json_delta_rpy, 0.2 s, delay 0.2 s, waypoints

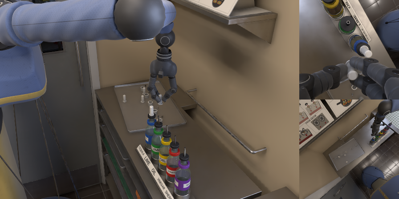R 627 -315 295, -3 2 -100, -83 56 4, 1, tips 0 -12 176, 15 10 178, -15 11 178. Base. Camera 197 -1327 919, 30 81 -50, 94 -35 0

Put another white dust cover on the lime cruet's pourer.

{"arm": {"position": {"x": -35.6, "y": -66.8, "z": 5.0}, "rotation": {"roll": 0.1, "pitch": 0.8, "yaw": 6.3}, "grip": 0.01, "thumb": {"thumb_x": 0.0, "thumb_y": 7.8, "thumb_z": -3.0}, "index": {"index_x": 0.0, "index_y": -6.0, "index_z": -2.3}, "middle": {"middle_x": 0.0, "middle_y": -6.1, "middle_z": -2.3}}, "base": {"forward": 0.1, "left": 0.1, "turn_left": 0.1}}
